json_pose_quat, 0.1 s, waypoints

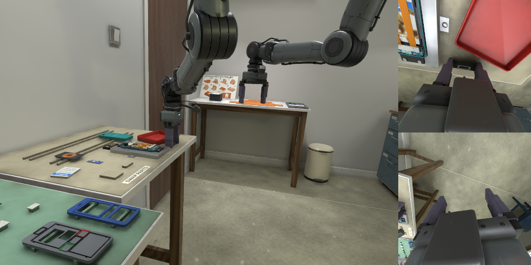R 462 -120 165, 0 0 -100, 0 -100 0, 94. L 368 245 14, 0 0 -100, 86 -51 0, 52. Base. Camera -489 376 268, 94 -26 -24, -25 -97 4
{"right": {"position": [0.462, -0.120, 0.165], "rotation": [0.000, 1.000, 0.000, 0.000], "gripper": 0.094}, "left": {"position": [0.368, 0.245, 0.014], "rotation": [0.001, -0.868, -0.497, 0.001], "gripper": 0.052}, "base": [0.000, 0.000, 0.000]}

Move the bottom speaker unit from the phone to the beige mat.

{"right": {"position": [0.461, -0.119, 0.165]}, "left": {"rotation": [0.001, -0.869, -0.494, 0.001], "gripper": 0.063}}
